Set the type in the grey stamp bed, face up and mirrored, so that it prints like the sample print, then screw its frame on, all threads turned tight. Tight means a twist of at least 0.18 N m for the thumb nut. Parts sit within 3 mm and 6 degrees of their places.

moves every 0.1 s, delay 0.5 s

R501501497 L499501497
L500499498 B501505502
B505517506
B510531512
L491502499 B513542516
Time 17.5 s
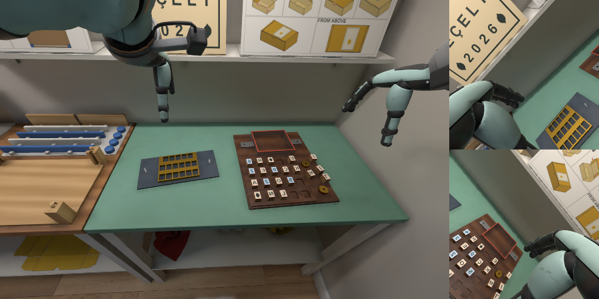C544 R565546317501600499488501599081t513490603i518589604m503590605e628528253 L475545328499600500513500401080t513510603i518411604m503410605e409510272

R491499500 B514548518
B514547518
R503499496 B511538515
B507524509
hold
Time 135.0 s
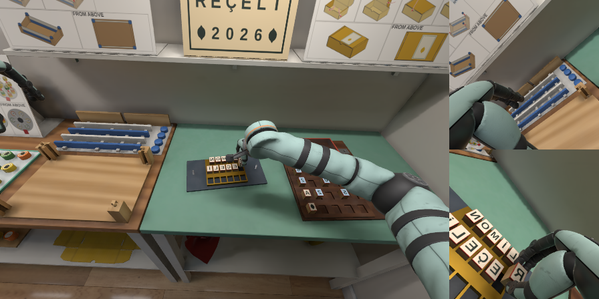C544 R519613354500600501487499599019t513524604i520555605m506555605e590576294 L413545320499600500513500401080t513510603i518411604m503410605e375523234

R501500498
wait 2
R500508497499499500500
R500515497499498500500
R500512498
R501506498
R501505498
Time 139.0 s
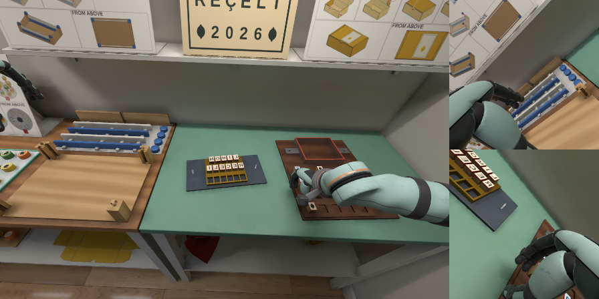C544 R559613322500600501494499600029t513519605i520560605m506560606e628559262 L413545320499600500513500401080t513510603i518411604m503410605e375523234

hold
R502500498
hold
R502504498
R502511497
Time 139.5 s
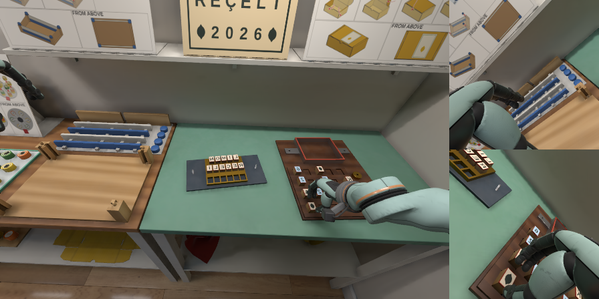C544 R568613316500600500497500600029t513519605i520560605m506560606e632547253 L413545320499600500513500401080t513510603i518411604m503410605e375523235

R502514497
R502512498
R502507498
R501503498
hold
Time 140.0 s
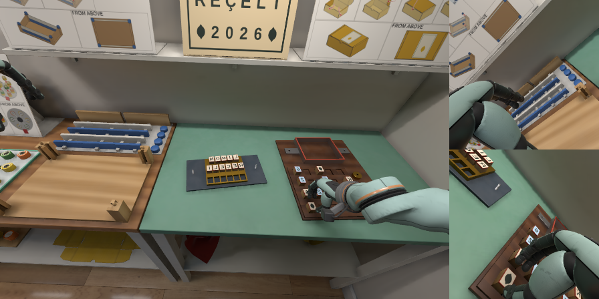C544 R568614316501600500497500600029t513519605i520560605m506560606e632548253 L413545320499600500513500401080t513510603i518411604m503410605e375523234

hold
hold
R502501499t500506500i500495500m500494500
R502502499
Rt500506500i500494500m500494500
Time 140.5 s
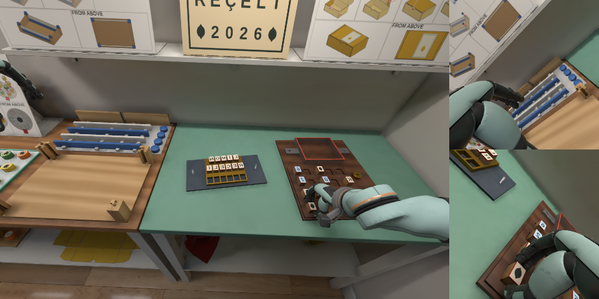C544 R568619315500600500497500600029t513519605i520560605m506560606e632551253 L413545320499600500513500401080t513510603i518411604m503410605e375523234

Rt500501500i500499500m500498500
R501500498t500507498i499496499m499496498
R501497498t501513496i499494498m499493497
R501489498t501517494i499492497m499491496
R500482498t501516495
R494482500t501516495i499491498
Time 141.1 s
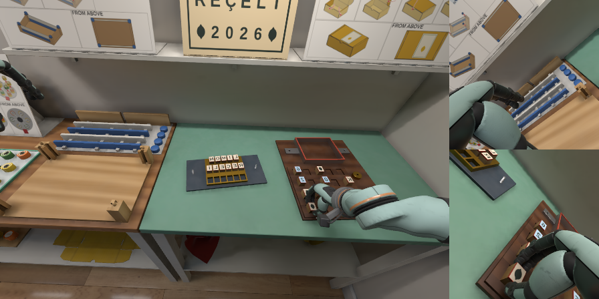C544 R568619315501600500497500600021t513522605i520556606m506556606e632552253 L413545320499600500513500401080t513510603i518411604m503410605e375523234

R485486504501499501500m500491497
R471493509500498501500
R460499513500498500500
R452502514
R448502515501498500500
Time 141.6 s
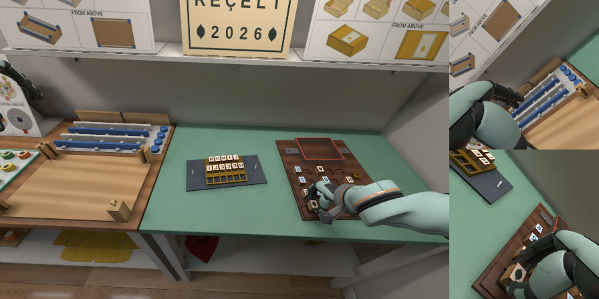C544 R568614315501600500497500600019t513524604i520556605m505555605e632548253 L413545320499600500513500401080t513510603i518411604m503410605e375523234

R447501515501498500500
R447501514501498500500
R447501514500498500500
R447501515500498501500
R448501515501498501500
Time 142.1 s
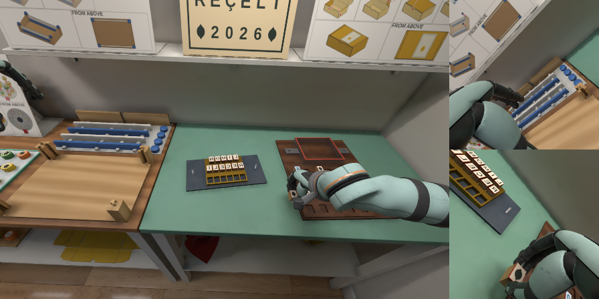C544 R551611321500600500495500600019t513524604i520555606m505555606e623564269 L413545320499600500513500401080t513510603i518411604m503410605e375523234

R449501514
R452501513501499501500
R458502512500498501500
R467502509
R476501506501499501500
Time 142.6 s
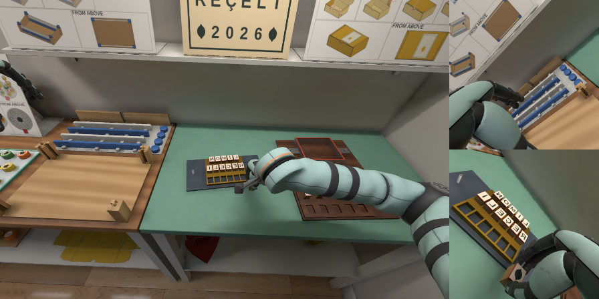C544 R522612331500600499491501600019t513524604i520555606m505555606e598576290 L413545320499600500513500401080t513510603i518411604m503410605e375523234

R489500503
hold
R502500498
hold
R501502497
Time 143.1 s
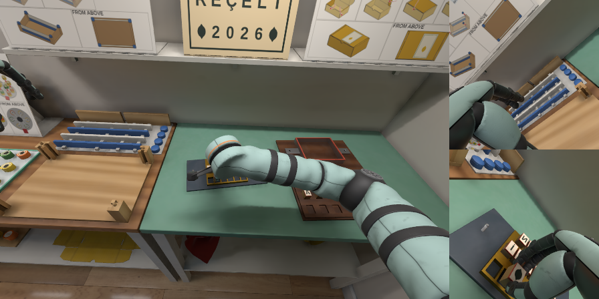C544 R497612339501600499487501599019t513524604i520555606m505555606e573578298 L413545320499600500513500401080t513510603i518411604m503410605e375523234

R501509498500498500500
R502514499500497500500
R502511499500498500500
R502506498
R501505497
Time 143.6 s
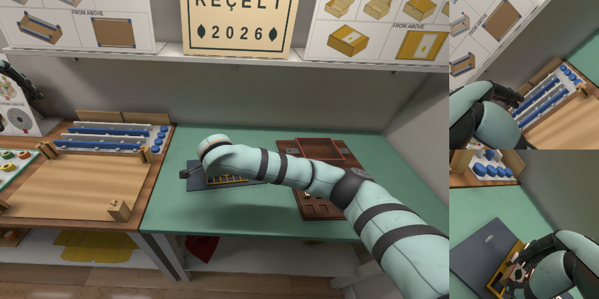C544 R493612340500600500487500599019t513524604i520555606m505555606e570578299 L413545320499600500513500401080t513510603i518411604m503410605e375523234

R501506497
hold
hold
R501501498
hold
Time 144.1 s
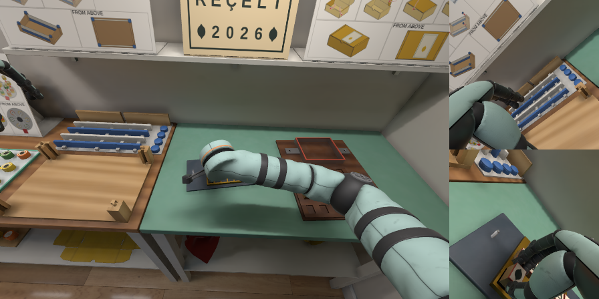C544 R494617340500600500484500599019t513524604i520555606m505555606e571581298 L413545320500600500513500401080t513510603i518411604m503410605e375523234

Rt501513497i499494498m500494498
R501502498t500504499i500498499m500498499
Rt500499500i500501500m500501500
Rt500499500i500502500m500502500
R501501498t500499499i500502500m500503500
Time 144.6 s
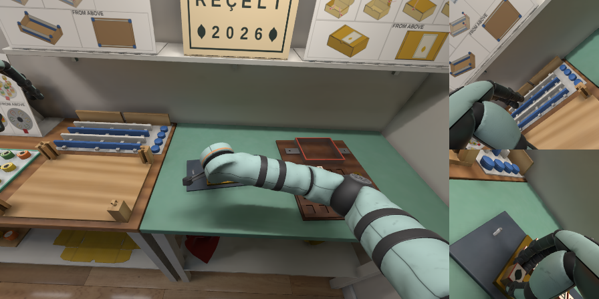C544 R494619340500600501484499599019t513523604i520555605m505554606e571582297 L413545320500600500513500401080t513510603i518411604m503410605e375523234

R501500498t500499499i500503500m500504500
R501499498t500497500i500504500m500506501
R501497498m500506501
R501494498t500499500m500506501
R501489498m500505501
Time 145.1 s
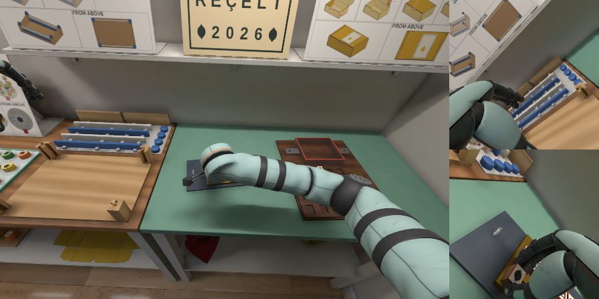C544 R494619340500600501484499599022t513520605i520556605m505555605e571582298 L413545320500600500513500401080t513510603i518411604m503410605e375523234

R503486497m500502500e497490504
R513489498m500499500
R525495501500501500500
R537499503499502500500
R546500504499503500500
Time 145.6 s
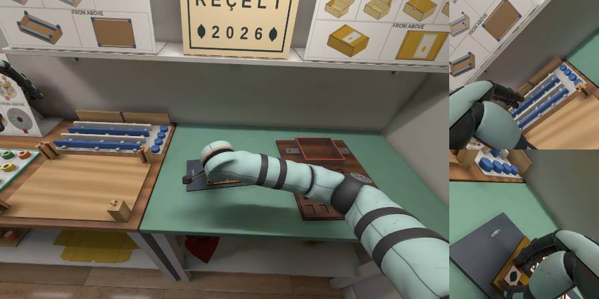C544 R494617340500600501484499599030t513518604i520560605m505561606e571581298 L413545320500600500513500401080t513510603i518411604m503410605e375523234

R549500504
R549501504500502500500
R549501505500503500500
R549501505
R549501504500502499500
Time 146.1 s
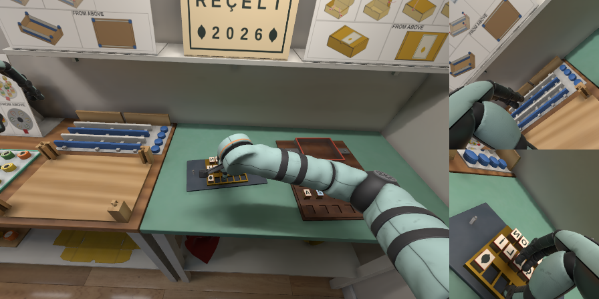C544 R506613342500600500486500599030t513519604i520561605m505561606e580578297 L413545320500600500513500401080t513510603i518411604m503410605e375523234

R549501504500503500500
R549500505500503500500
R549500505500503500500
R547501505
R543501504500502500500
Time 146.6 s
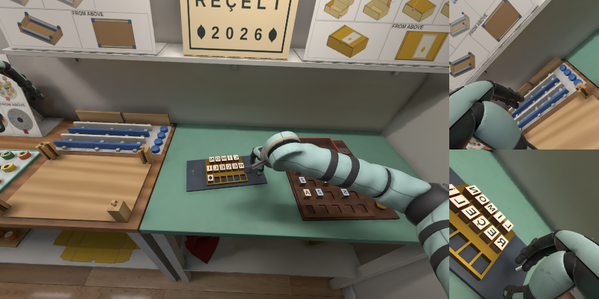C544 R533613345500600500489500599029t513519604i520561605m505561606e602575287 L413545320500600500513500401080t513510603i518411604m503410605e375523234

R536500503500502500500
R527500502500502499500
R515500500
hold
hold
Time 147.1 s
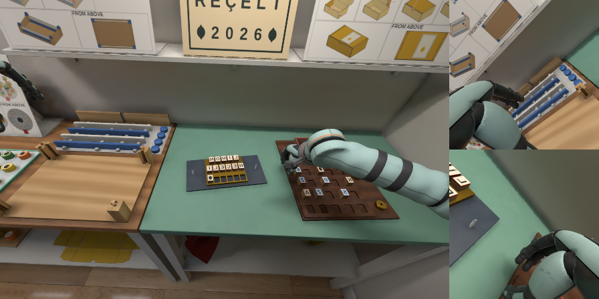C544 R559613349500600500494500600029t513519604i520561605m505561606e618568275 L413545320500600500513500401080t513510603i518411604m503410605e375523234

hold
hold
R501508499500501501500
R501515500500502501500
R501514500
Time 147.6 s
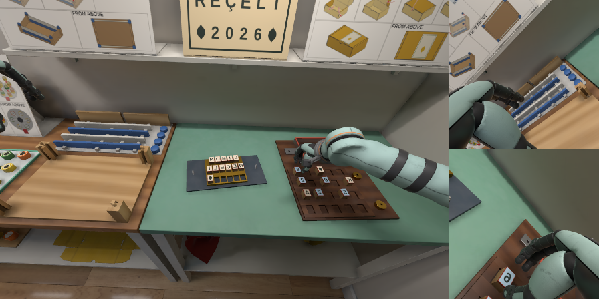C544 R568613350500600500496500600029t513519604i520561605m505561606e623564269 L413545320499600500513500401080t513510603i518411604m503410605e375523234

R500510499
R500505498
hold
hold
Rt500504501i500495500m500494500
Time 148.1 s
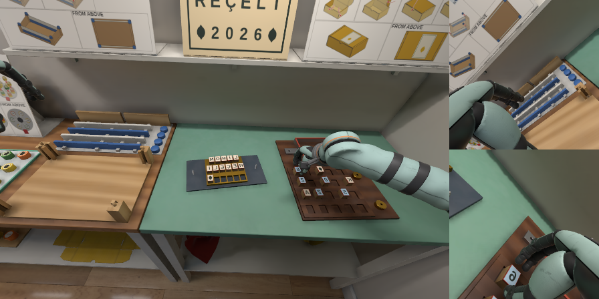C544 R568618350500600500497500600029t513519604i520561605m505561606e622567270 L413545320499600500513500401080t513510603i518411604m503410605e375523234

R500501498
Rt500504500i500495500m500494499
Rt500505500i500495500m500494500
R501499498t500502500i500499500m500499500
R501497498t500508498i499497499m500496498
R501490498t501514496i499495498m500494497
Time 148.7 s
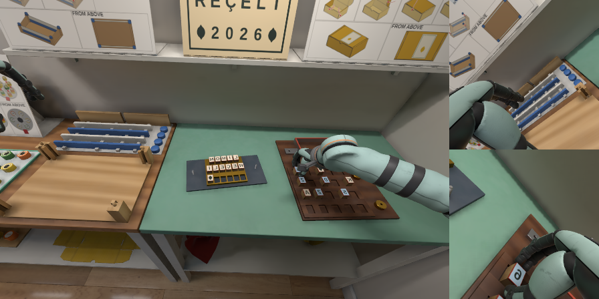C544 R568619350500600500497500600028t513519604i520560605m505559606e622568270 L413545320499600500513500401080t513510603i518411604m503410605e375523234

R499482498t501518494i499492497m500492496
R494481498t501516495
R487486497500499500500t501517495i499491498m499491497
R474493495500498500500
R462499493500498500500i498492498
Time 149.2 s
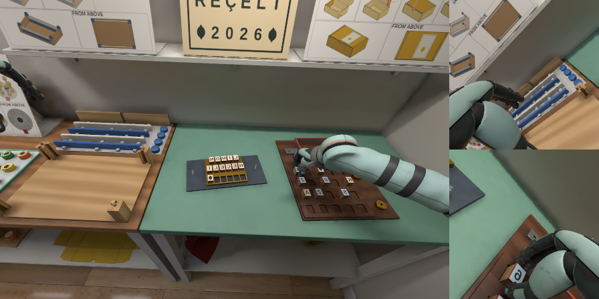C544 R568619350500600500497500600021t513522605i520555606m505555606e622567269 L413545320499600500513500401080t513510603i518411604m503410605e375523234

R455501492500498500500
R452501491
R452500491501498500500
R451501491
R451501491500498500500e457512528
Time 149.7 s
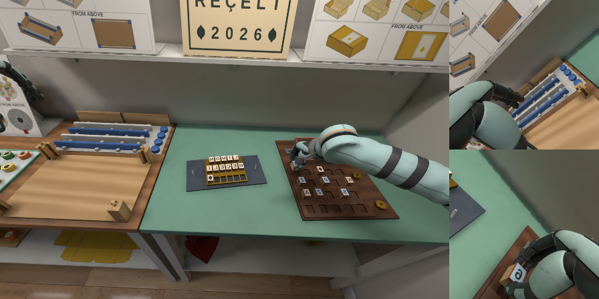C544 R561611349500600500496500600019t513523604i521555605m505555606e620565273 L413545320499600500513500401080t513510603i518411604m503410605e375523234

R451501491500498500500
R452501491500498501500
R452501491500498501500
R456501491500498500500
R461501492500498500500
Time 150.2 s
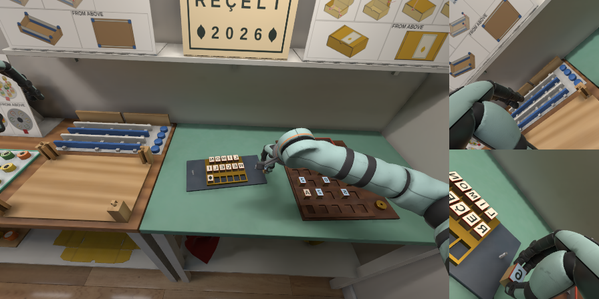C544 R536612346500600500493500600019t513523605i520555605m505554606e606573285 L413545320499600500513500401080t513510603i518411604m503410605e375523234

R468501493
R477500494500499501500
R489500495
R498500497
hold
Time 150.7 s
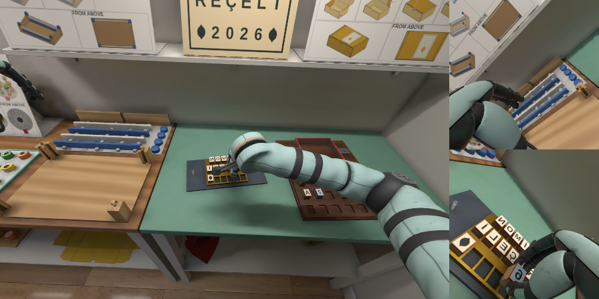C544 R510612342500600500489500599019t513523605i520555605m505554606e585577296 L413545320499600500513500401080t513510603i518411604m503410605e375523234

hold
R501508498500498500500
R500514499500497500500
R501511499500498500500
R501506498
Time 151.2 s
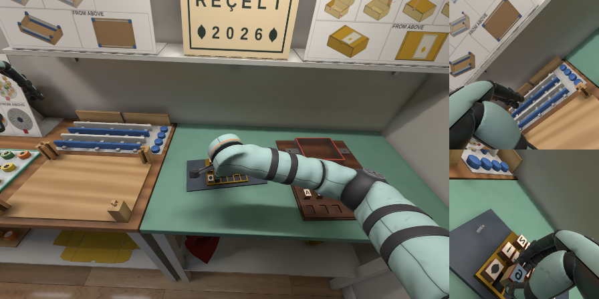C544 R499613341500600500487500599019t513523605i520555605m505554606e576578298 L413545320500600500513500401080t513510603i518411604m503410605e375523234

R501505497
R501506497
hold
hold
hold
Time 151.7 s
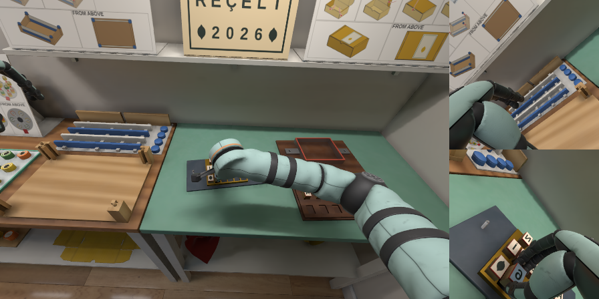C544 R499617341500600500484500599019t513523605i520555605m505554606e576580297 L413545320500600500513500401080t513510603i518411604m503410605e375523234

hold
R501502498t501513496i500494498m500493497
Rt500504499i500498499m500498499
Rt500499500i500501500m500501500
Rt500499500i499502500m500502500
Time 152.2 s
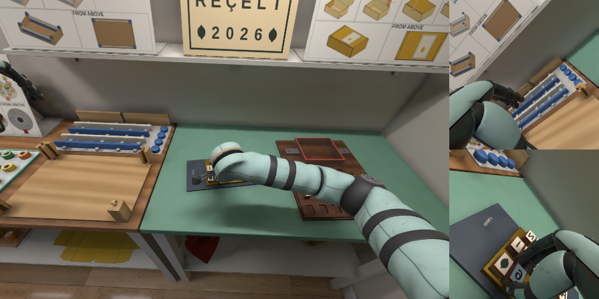C544 R499619341500600500484500599019t513523605i520555605m505554606e576581297 L413545320500600500513500401080t513510603i518411604m503410605e375523234

R501501498t500499500i500502500m500503500
R501500497t500499499i500503500m500504500
R501497498t500497500i500504500m500506501
R501493498t500497500m500506501
R501489497t500498500m500505501
R502486497
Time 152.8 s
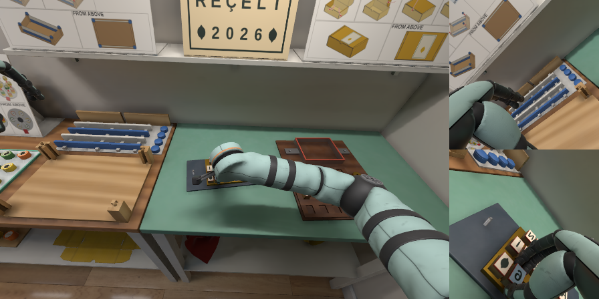C544 R499619341500600501484499599022t513520605i520556605m505554605e576581297 L413545320500600500513500401080t513510603i518411604m503410605e375523234

R513489497t500501500m500500499
R528495497500502500500m500499499
R541499497500503500500
R549500497500503500500
R553500497499503500500e538493485
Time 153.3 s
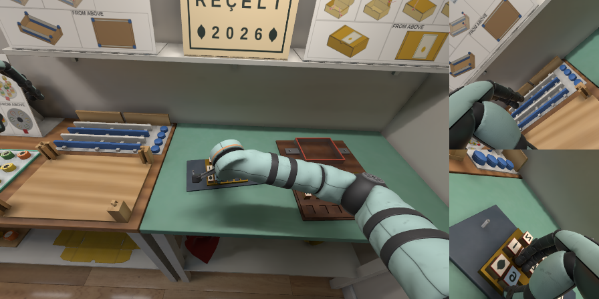C544 R499616341500600500484500599030t513517605i519560605m505561606e576580297 L413545320500600500513500401080t513510603i518411604m503410605e375523234

R554500497499503500500i501500500
R554501497500503499500
R553501497500503499500
R553501497500503500500
R553501498500503500500
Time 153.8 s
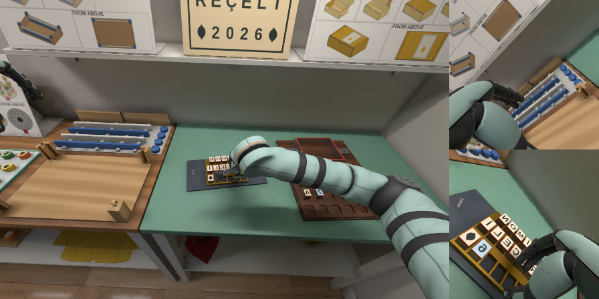C544 R515613340500600501487499599030t513518605i519560605m505561605e591577293 L413545320500600500513500401080t513510603i518411604m503410605e375523234

R551501498499503500500
R547501497499503500500
R539500497500503500500
R530500498
R517500499500502499500
